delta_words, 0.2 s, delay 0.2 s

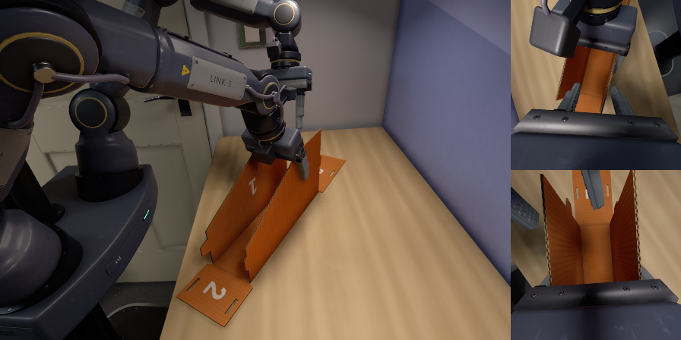R 32 359 568, 22 91 34, 84 0 -54, 94. L 44 282 634, -7 91 -41, -91 11 39, 55. Base. Camera 477, -4 53 85, 100 8 0

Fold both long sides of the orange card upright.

R down 13 near 2 tipaway 0 close 1 L right 39 up 22 away 46 tipaway 5 ccw 16 tipleft 4 B500500500
